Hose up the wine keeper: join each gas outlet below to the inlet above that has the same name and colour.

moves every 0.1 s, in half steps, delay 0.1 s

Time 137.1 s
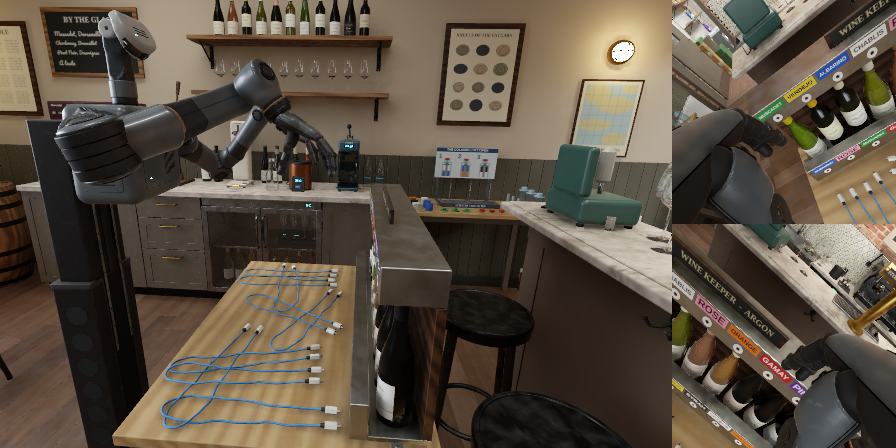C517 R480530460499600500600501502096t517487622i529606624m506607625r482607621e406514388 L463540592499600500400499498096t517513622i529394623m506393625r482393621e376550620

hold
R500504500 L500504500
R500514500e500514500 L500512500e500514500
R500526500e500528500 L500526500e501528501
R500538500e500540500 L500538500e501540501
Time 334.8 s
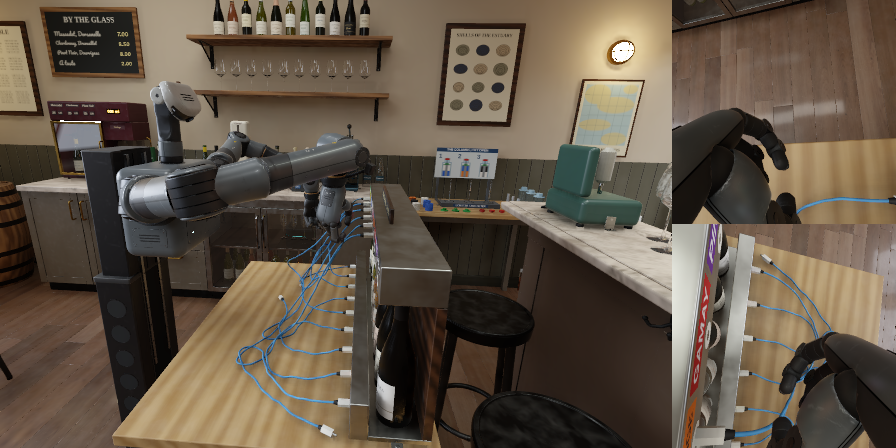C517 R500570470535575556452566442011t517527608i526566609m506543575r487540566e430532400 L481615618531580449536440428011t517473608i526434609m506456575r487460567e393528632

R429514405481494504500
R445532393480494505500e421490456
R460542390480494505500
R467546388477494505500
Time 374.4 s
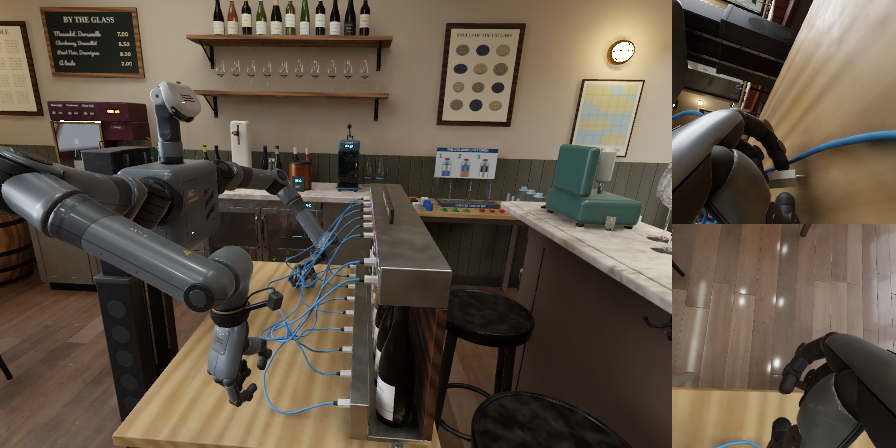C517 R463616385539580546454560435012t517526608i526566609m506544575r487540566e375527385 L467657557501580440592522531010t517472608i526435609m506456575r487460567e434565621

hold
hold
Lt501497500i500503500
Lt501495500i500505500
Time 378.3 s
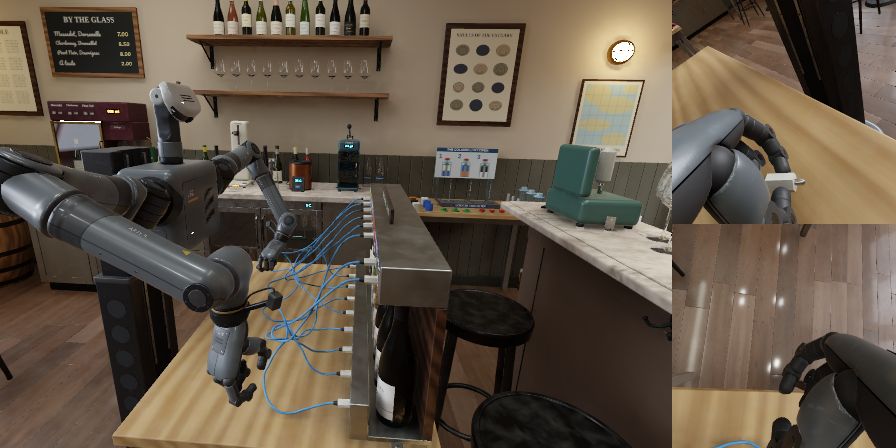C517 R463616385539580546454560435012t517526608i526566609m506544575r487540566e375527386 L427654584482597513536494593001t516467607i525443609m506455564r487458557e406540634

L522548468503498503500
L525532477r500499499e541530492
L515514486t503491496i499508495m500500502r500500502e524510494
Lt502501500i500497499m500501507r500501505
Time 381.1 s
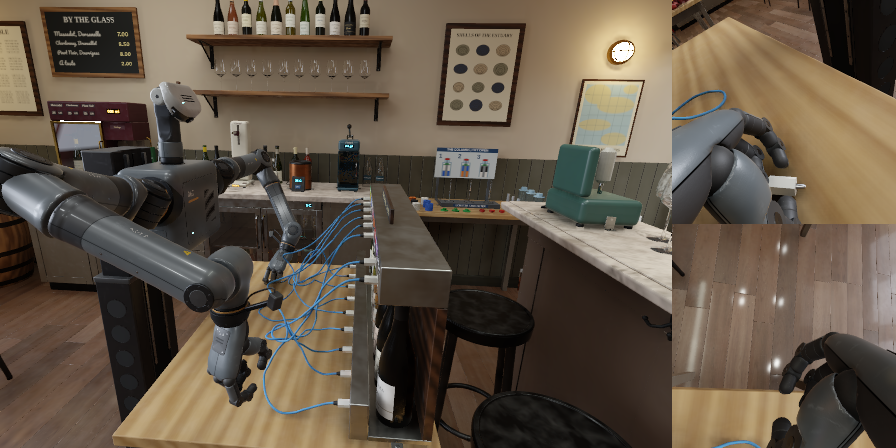C517 R463616385539580546454560435012t517526608i526566609m506544575r487540566e375527386 L435659575481597515527491596014t517475608i526432609m506456575r487460567e416546632

L521506481500516500500t500499500i500502500r500501500
L516510488500514500500t500497500i500505500r500501500
Lr500500501
Lt500496500i500505500r500499500
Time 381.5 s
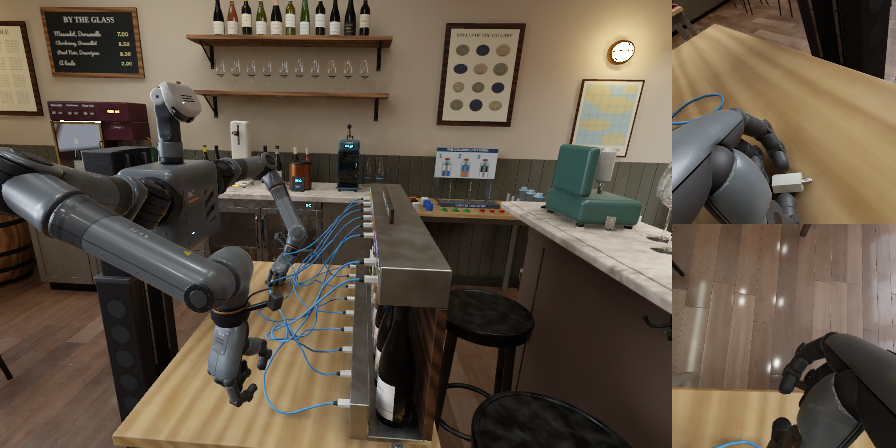C517 R463616385538580546454560435012t517526608i526566609m506544575r487540566e375527386 L439660572482597516536491593008t517472608i525438609m506456575r487460567e421549630

Lt500497500i500505500
Lt500497500i500505500
Lt500499500i500501500
Lt501496498i500505497m500500499r500500499
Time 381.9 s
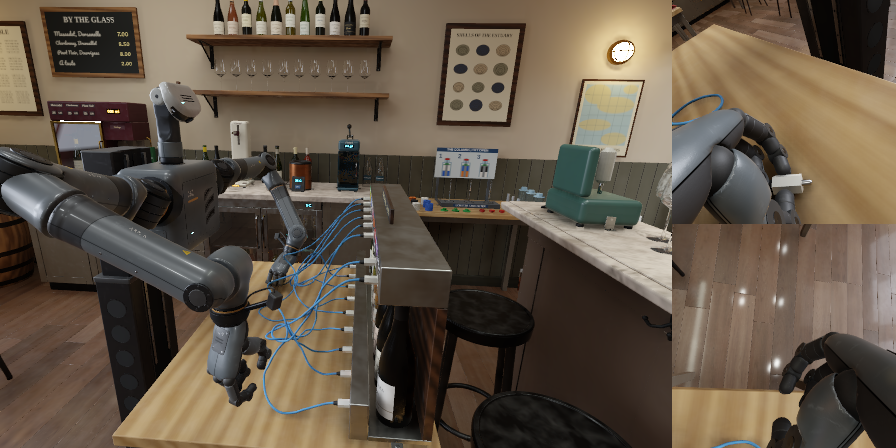C517 R463616385539580546454560435012t517526608i526566609m506544575r487540566e375527386 L439660572482597516536491593005t517470608i525441610m506456575r487459567e420549630

Lt501491496i499509494m500500497r500500497
Lt502488494i499512492
Lt502488495i499512494m500500497r500500497
Lt502488495m500500497r500500497
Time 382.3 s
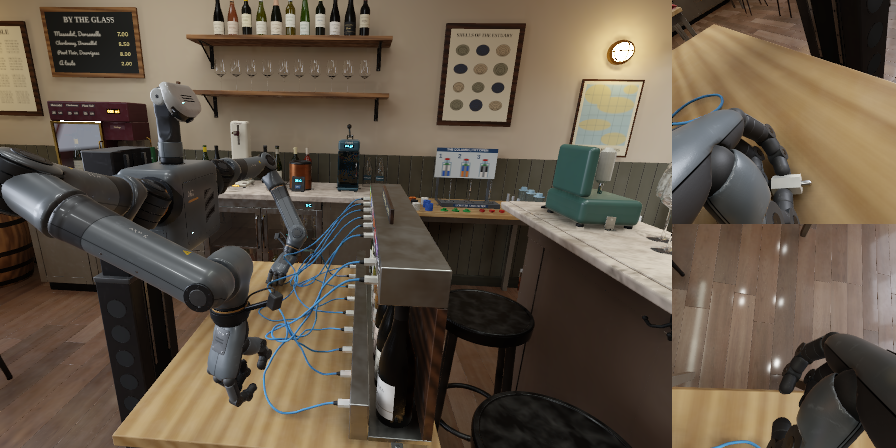C517 R463616385539580546454560435012t517526608i526566609m506544575r487540566e375527386 L439660573482597516536491593002t517469607i525444608m506456571r487459563e420549630

Lm500500497
Li499511494m500500497r500500497
Lm500500497r500500497
hold
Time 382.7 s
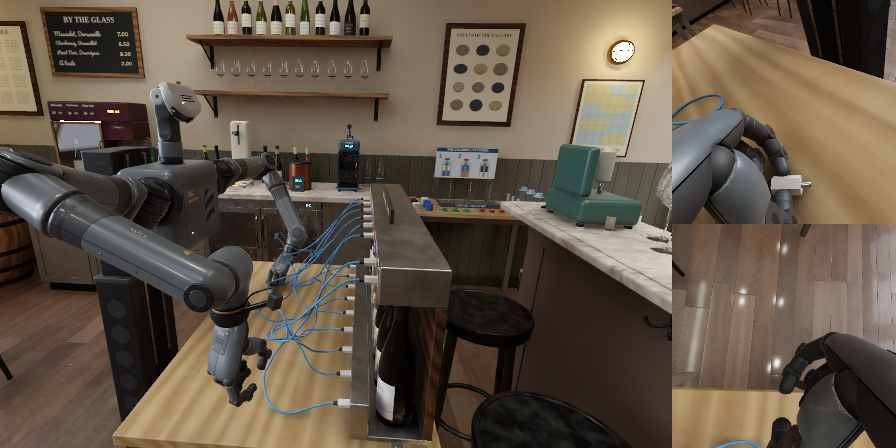C517 R463616385539580546454560435012t517526608i526566609m506544575r487540566e375527386 L439660573482597516536491593002t516468607i525444608m506456568r487459560e420549630

Lt503488494m500500497r500499497
Lt503487494i499512494m500500497
Lt503489495i499510495m500500499r500499500
L500498500t502496498i500502498m500500504r500501504
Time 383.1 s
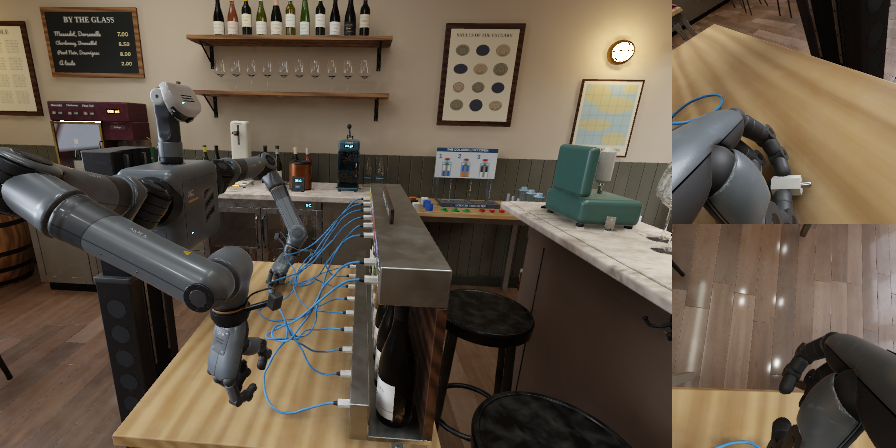C517 R463616385539580546454560435012t517526608i526566609m506544575r487540566e375527386 L439660573482597516536491593002t516468607i525444608m506456565r487458557e420549630

L500496500t502503500i501493500m500501508r500501508
Lt501504500i501491501m500501508r500501508
L500494500t501505501i501491501m500500506
L500484500i500495501m500499503
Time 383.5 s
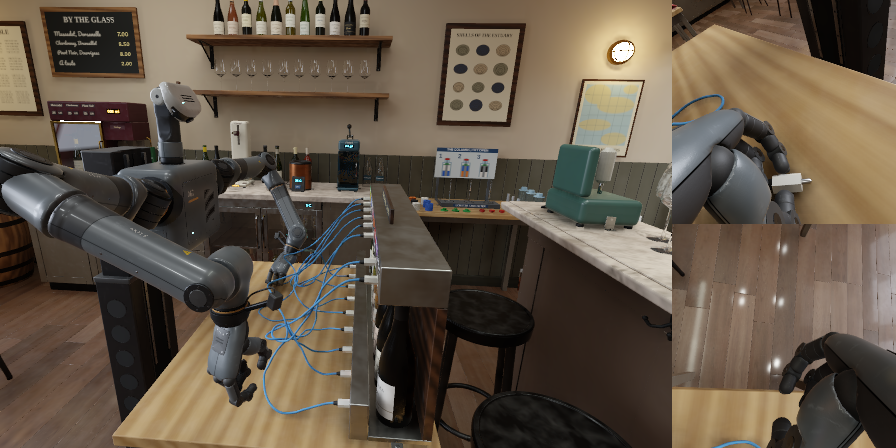C517 R463616385538580546454560435012t517526608i526566609m506544575r487540566e375527386 L439659573482597516536491593011t517473608i526434609m506457574r487460566e420548630

L499476499t500501500i500499500
L499472499
L500478500
L500490500
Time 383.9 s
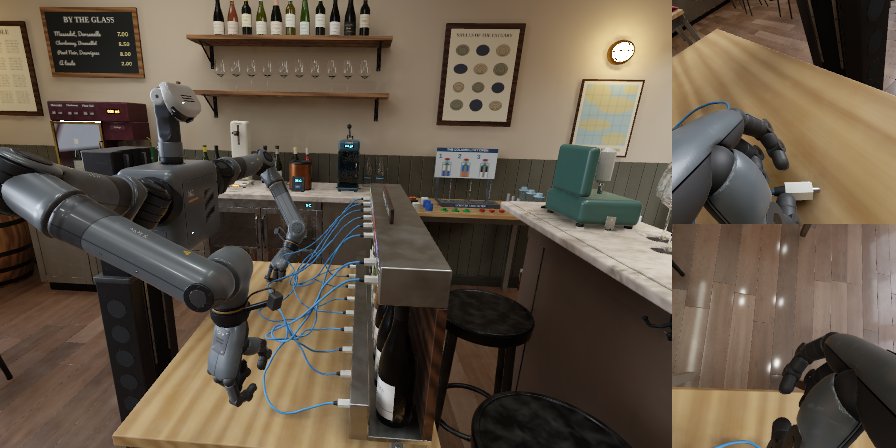C517 R463616385539580546454560435012t517526608i526566609m506544575r487540566e375527386 L439654572482597516536491593011t517473608i526434609m506456575r487460567e418545631

hold
hold
L500500500
hold
L503500500496498496500
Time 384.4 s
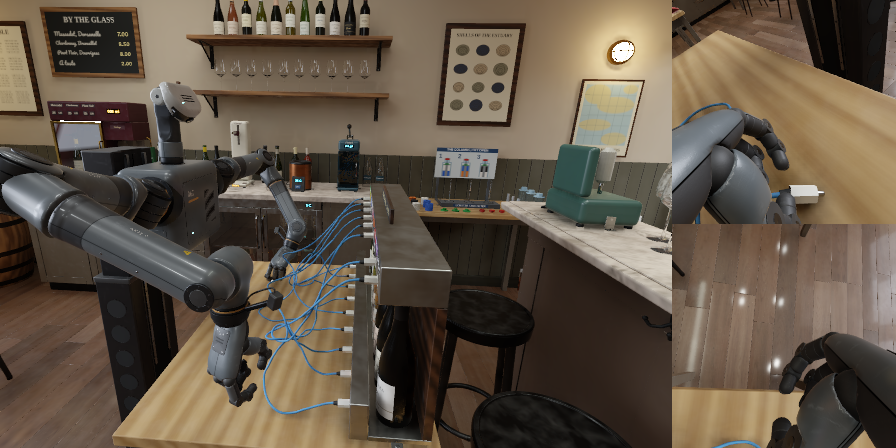C517 R463616385538580546454560435012t517526608i526566609m506544575r487540566e375527386 L439654572482597516536491593011t517473608i526434609m506456575r487460567e418545631

L510500502489494485500
L511504503485492481500
L508508503482492481500
L504512502482492481500t500495500i500505500
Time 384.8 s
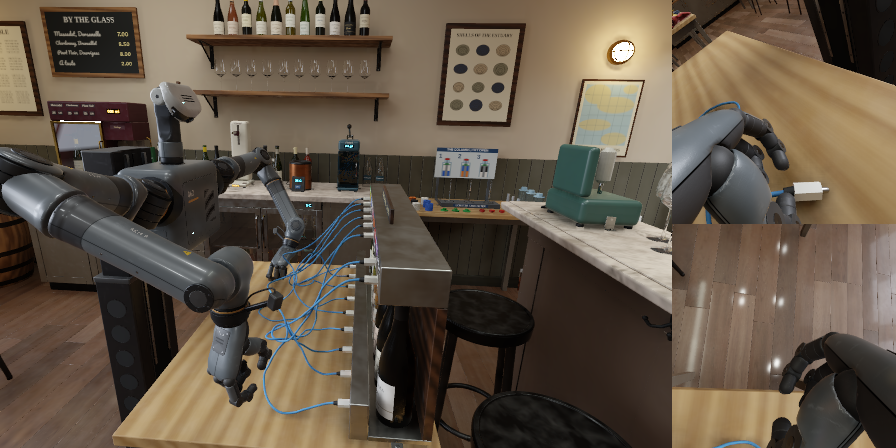C517 R463616385539580546454560435012t517526608i526566609m506544575r487540566e375527386 L441655572493600506530497595011t517473608i526434609m506456575r487460567e412544633

L500514503484492480500
L499512501489494485500i499505500
L499506501i499505500
Li499505500
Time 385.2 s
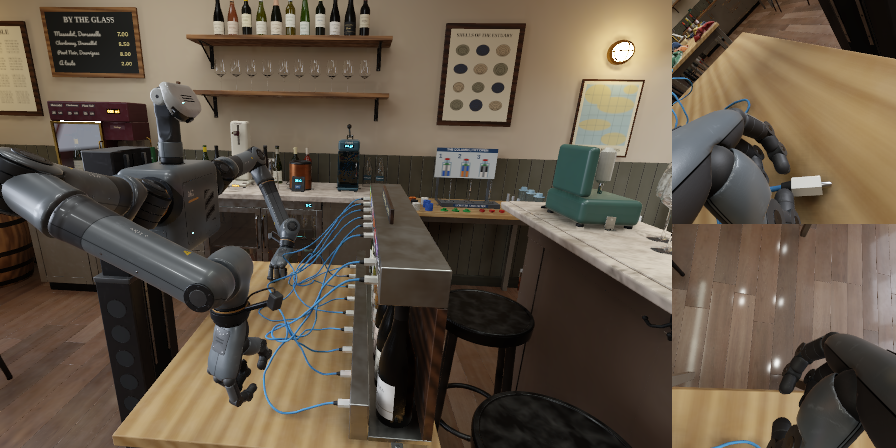C517 R463616385539580546454560435012t517526608i526566609m506544575r487540566e375527386 L441657572503600498526501597004t517468608i525440609m506456575r487460567e408543634

Lt500499500i500505500
Lt500497500i500505500
Lt500496500i500505500
Lt500496500i500505500
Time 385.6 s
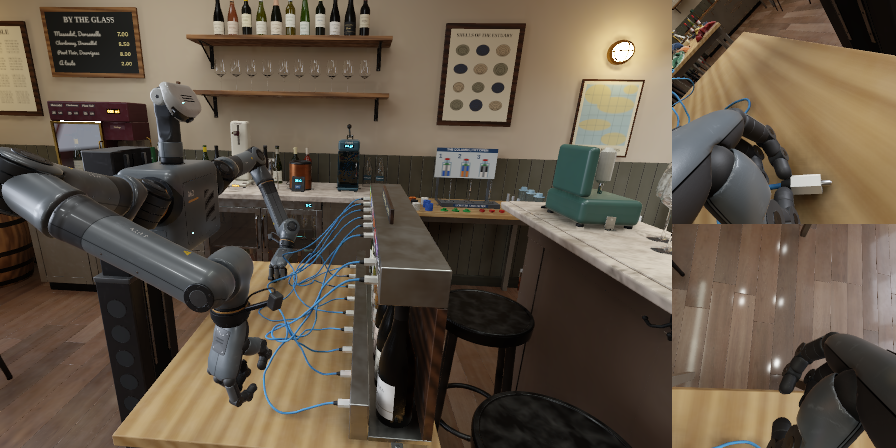C517 R463616385538580546454560435012t517526608i526566609m506544575r487540566e375527386 L442657572503600498526501597000t517467608i525446609m506456575r487460567e408543634

Lt501498499i500503498
Lt501493496i499507495m500500497r500500498
Lt502492495i500507494r500500497
Lt501495497i500502497m500500499r500500498
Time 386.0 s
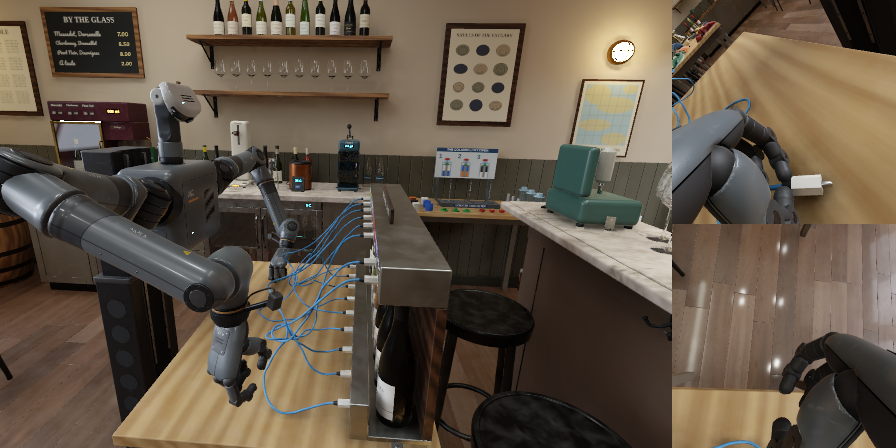C517 R463616385539580546454560435012t517526608i526566609m506544575r487540566e375527386 L442657572503600498526501597000t517466608i524448609m506456573r487460566e408543634

Lt501500499i500495499m500500502r500500501
Lt501503501i501492501r500500503
Li501493501m500500502
Lr500500501
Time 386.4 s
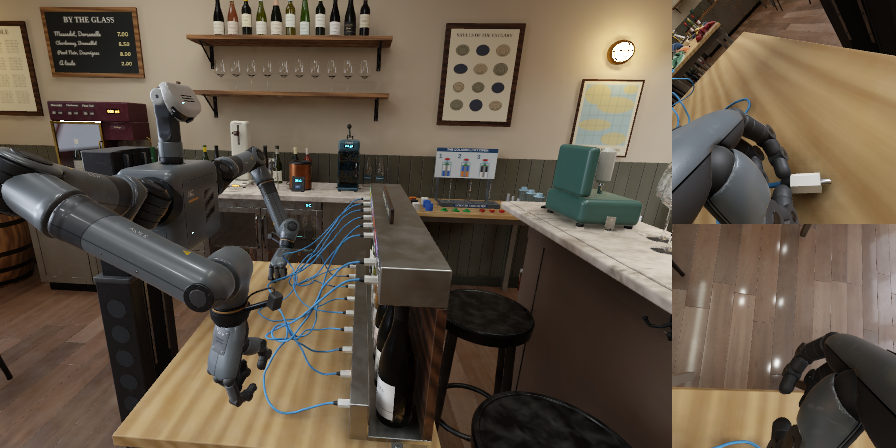C517 R463616385539580546454560435012t517526608i526566609m506544575r487540566e375527386 L442657572503600498526501597002t517467608i525441609m506456574r487460567e408543634

Lt500501500
hold
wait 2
Lt500495500i500504500
L500504500t500494500i500505500
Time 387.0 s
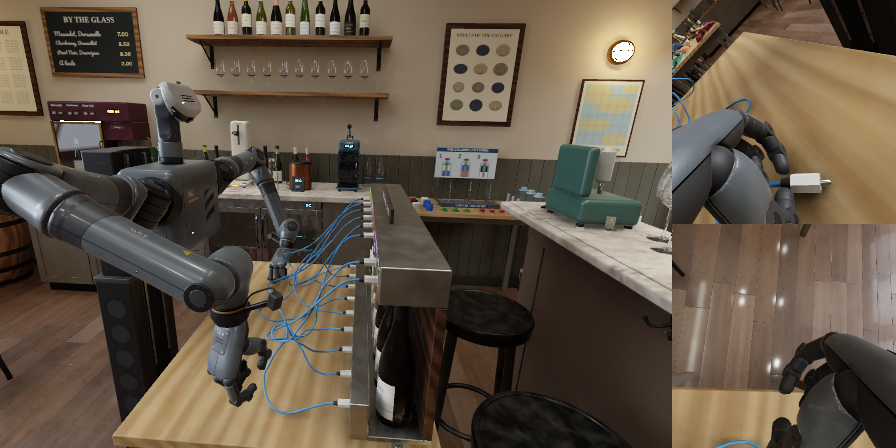C517 R463616385539580546454560435012t517526608i526566609m506544575r487540566e375527386 L442657572503600498526501597001t517466608i525441609m506456575r487460567e408543634

L500508500i500505500
Lt500497500i500505500
Lt500501499i500501499
Lt501496497i500505496m500500498r500500498
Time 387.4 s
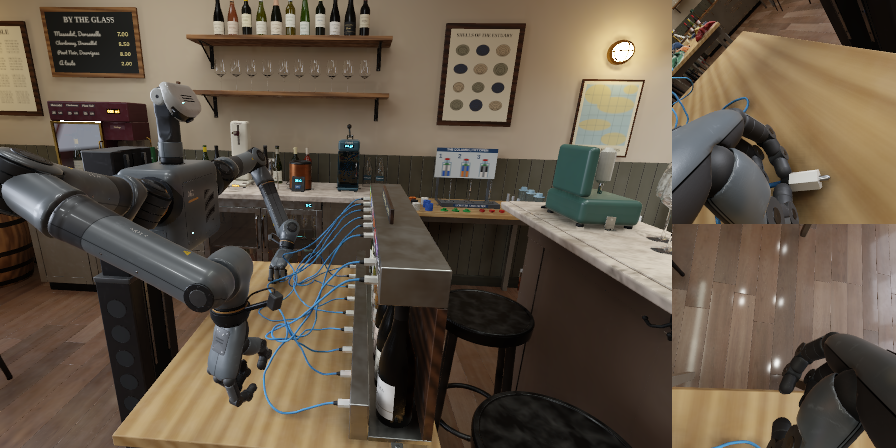C517 R463616385538580546454560435012t517526608i526566609m506544575r487540566e375527386 L442658572503600498526501597000t517464608i525444610m506456575r487460567e409544634

Lt501491495i499509494m500500497r500500497
Lt502488494i499511494r500500497
Lt502488494i499511494m500500497r500500497
Lm500500497r500500497
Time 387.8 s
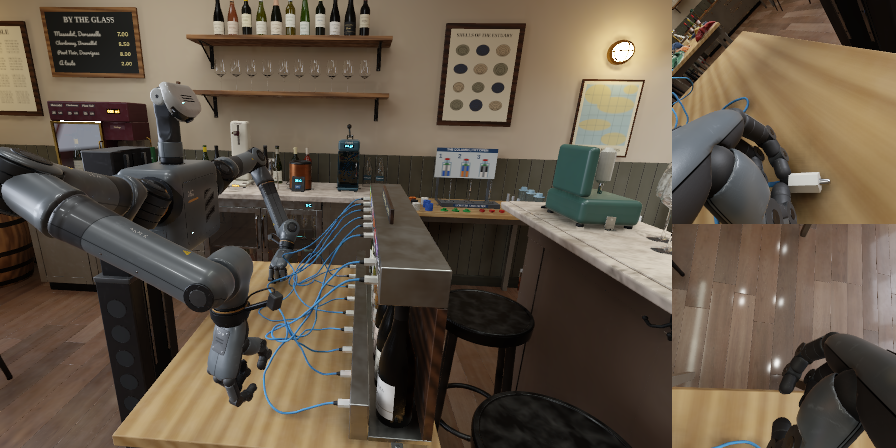C517 R463616385539580546454560435012t517526608i526566609m506544575r487540566e375527386 L442658572503600498526501597000t516463607i525446608m506456572r487460563e409544634

Lt503488494m500500497r500500497
Lm500500497r500500497
hold
L500492500i499511493m500500497r500499497
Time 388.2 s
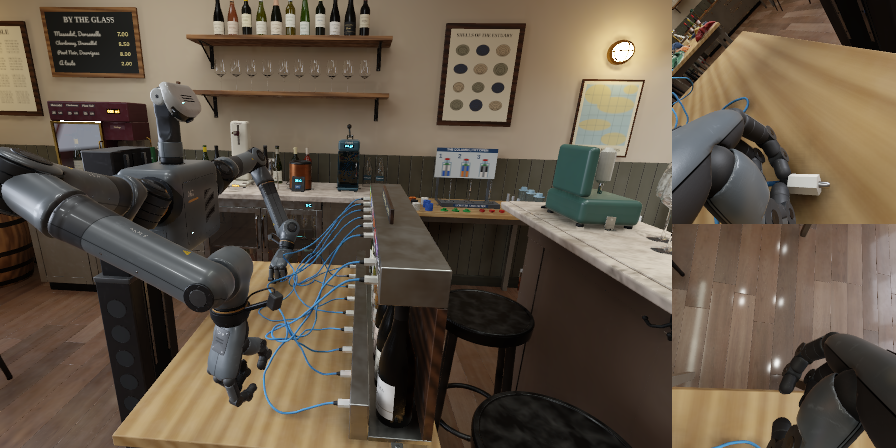C517 R463616385539580546454560435012t517526608i526566609m506544575r487540566e375527386 L442658572503600498526501597000t516462607i525446608m506456568r487460560e409544634

L497474500
L496452498m500500497r500499498
L489430494
L484412485501504499500
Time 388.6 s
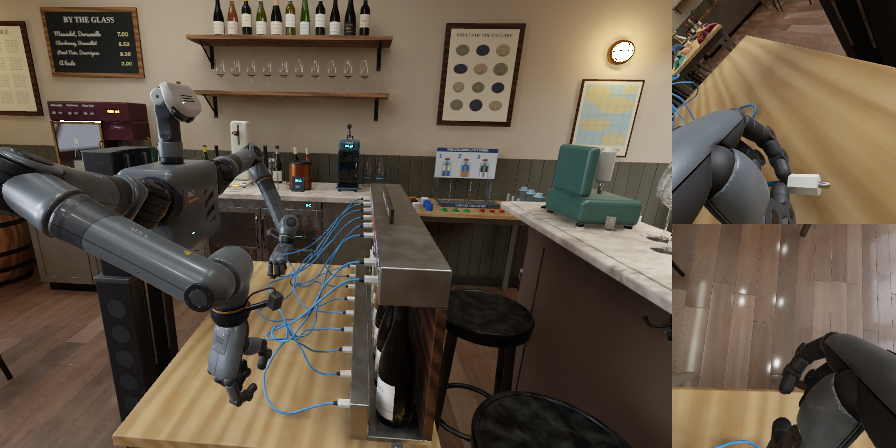C517 R463616385538580546454560435012t517526608i526566609m506544575r487540566e375527386 L441649572503600498526501597000t516462607i525446608m506456565r487458557e403538634

L481400465504512499500m500499498r500499499
L487396444506524497500
L494400429510540496500
L499408422513550496500
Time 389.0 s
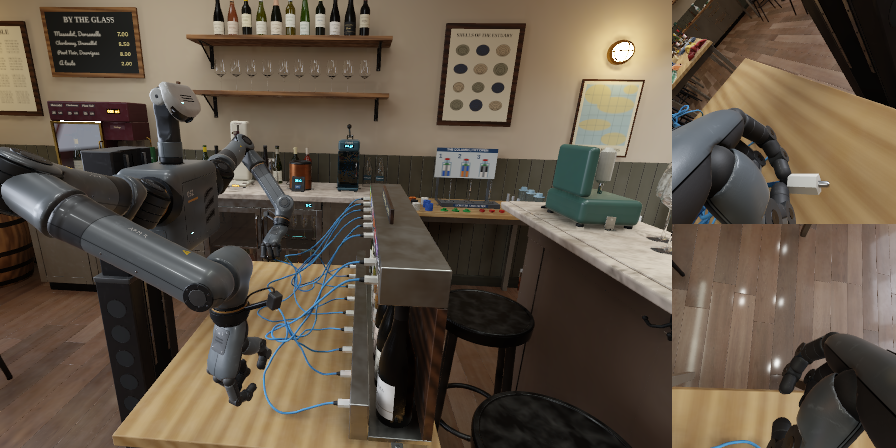C517 R463616385539580546454560435012t517526608i526566609m506544575r487540566e375527386 L438624559507600503547494588000t516462607i525446608m506455563r486457556e398531633

L503418421513554493500
L504424425513554491500
L503428429512554489500e601514474
L501432431510554488500
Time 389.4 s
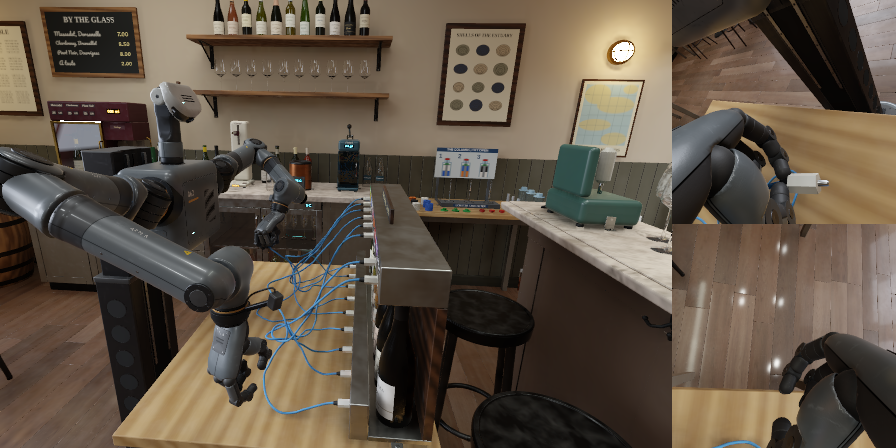C517 R463616385538580546454560435012t517526608i526566609m506544575r487540566e375527386 L439609546515599507574484565000t516462607i525446608m506455563r486457556e416535630

L503436432508554488500
L507442434506554486500
L511448432505554485500
L515452431502554485500
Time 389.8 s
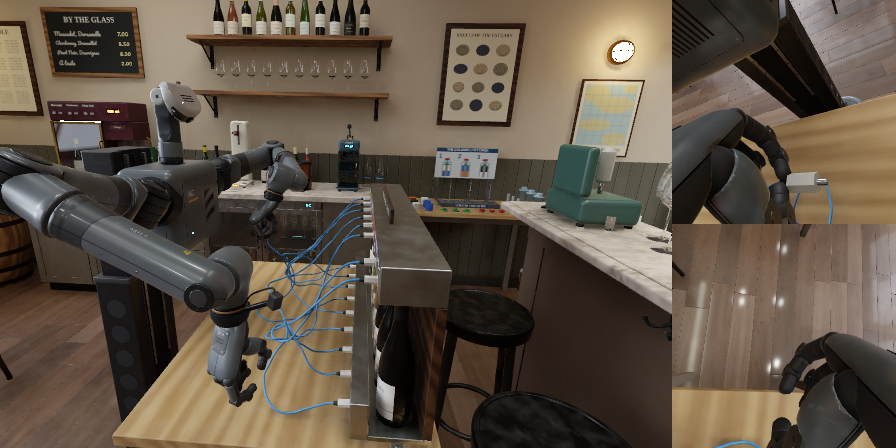C517 R463616385539580546454560435012t517526608i526566609m506544575r487540566e375527386 L441597531529596504592472528000t516462606i525446608m506455563r486457556e439535617

L520458430501554486500
L524462429499556484500e564482416
L528468427496556484500e551480420
L531472428495554483500
